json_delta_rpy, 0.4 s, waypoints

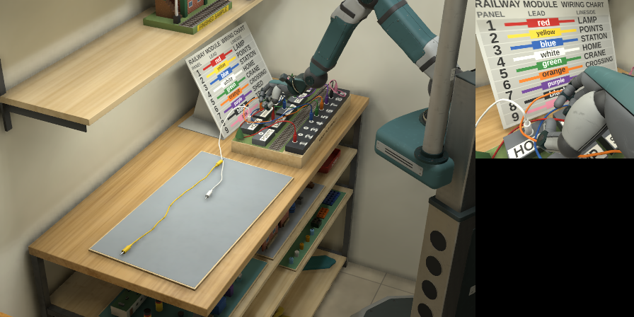R 627 243 945, 24 59 -77, 94 -33 4, 11, tips 18 29 106, 18 65 107, 7 43 74. Base. Camera -1200 1541 2102, 71 -47 -52, -55 -84 0

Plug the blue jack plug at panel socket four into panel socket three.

{"arm": {"position": {"x": -17.6, "y": -30.4, "z": 38.6}, "rotation": {"roll": -15.5, "pitch": -4.3, "yaw": 10.9}, "grip": 0.08, "thumb": {"thumb_x": -0.5, "thumb_y": 1.5, "thumb_z": -0.5}, "index": {"index_x": 0.0, "index_y": -1.1, "index_z": -0.5}}}
